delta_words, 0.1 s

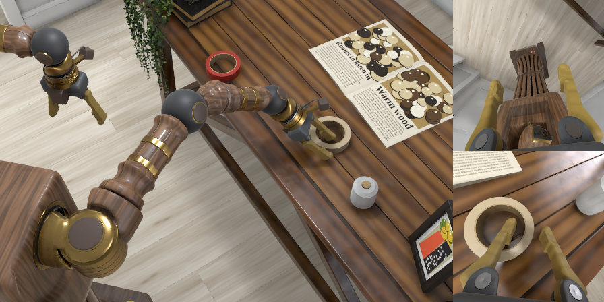R 200 1253 873, 68 71 -16, -23 -1 -97, 45. L -381 1015 811, 0 100 0, 97 0 -23, 100. Camera 1280, -4 82 57, 100 5 0

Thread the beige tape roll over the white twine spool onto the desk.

R right 0 tipaway 0 close 40 L tipaway 0
